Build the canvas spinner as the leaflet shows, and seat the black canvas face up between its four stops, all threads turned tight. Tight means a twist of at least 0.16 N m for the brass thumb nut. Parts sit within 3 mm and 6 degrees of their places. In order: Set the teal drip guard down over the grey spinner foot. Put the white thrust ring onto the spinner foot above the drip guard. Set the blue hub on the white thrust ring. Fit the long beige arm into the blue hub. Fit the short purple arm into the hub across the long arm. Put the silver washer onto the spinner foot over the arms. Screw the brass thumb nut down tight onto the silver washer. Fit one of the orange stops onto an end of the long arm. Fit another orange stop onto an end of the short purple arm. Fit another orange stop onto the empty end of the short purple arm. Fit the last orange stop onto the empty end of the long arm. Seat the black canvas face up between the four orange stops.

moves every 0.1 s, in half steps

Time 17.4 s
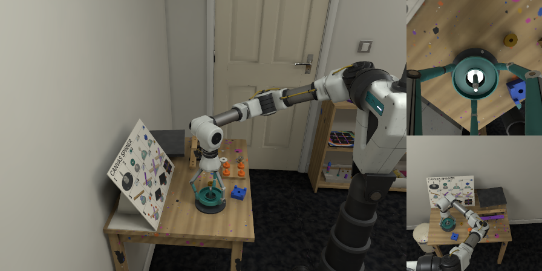C530 R503715496500600500598500522096t500449699i547528699m451528699e567638558

R501510498
R503510499
R503510499
R503508499
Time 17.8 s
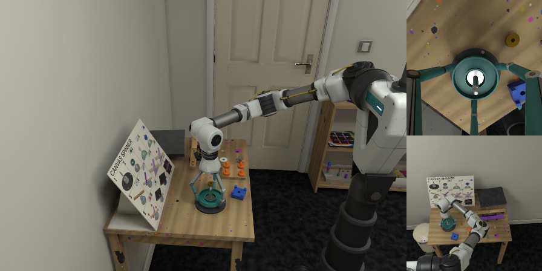C530 R503718496500600500598500522096t500449699i547528699m451528699e567639558

R501508498
R501508498
R502510496
R504510497
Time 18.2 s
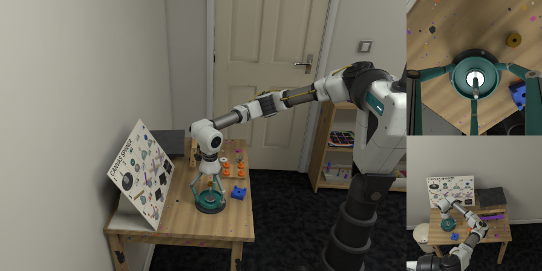C530 R503719496500600500598500522096t500449699i547528699m451528699e567640557

R504510497
R503508499
hold
hold
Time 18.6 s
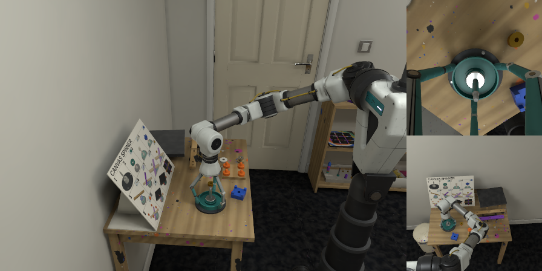C530 R503721496500600500598500522095t500449699i547528699m451528699e567641557

Ri482488498m520489498
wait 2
Rt500507500i491495500m510494500
R501498498t500501500i500501500m499500500
Rt500499500
Rt500498500i501501500m498500500
Rt500498500i501501500m499500500
Rt500497500i502501500m498501500
